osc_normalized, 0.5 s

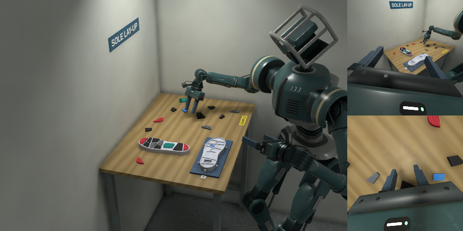R 292 -571 66, 39 10 -91, 21 -98 -1, 45. L 427 207 341, 18 -98 -7, -94 -15 -31, 110. Base. Camera 1263 1256 1179, -37 -79 -49, -89 45 -4

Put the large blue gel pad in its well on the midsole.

[-0.101, -0.540, -0.103, 0.003, -0.027, -0.240, 0.18, 0.000, 0.000, 0.000, 0.000, 0.000, 0.000, -1.00, 0.000, 0.000, 0.000]
